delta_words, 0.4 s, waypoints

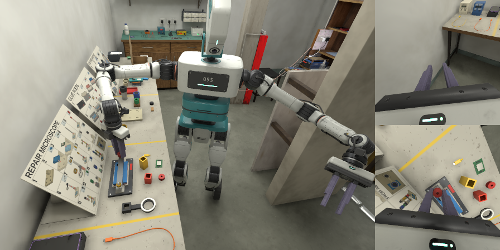R -286 684 653, 1 100 0, 85 -1 -53, 28. L 533 607 362, -51 60 -62, -77 0 63, 35. Base. Camera 1596, 3 60 80, 100 -5 0

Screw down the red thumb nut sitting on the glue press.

R tipaway 1 cw 50 close 28 L right 0 B500500500
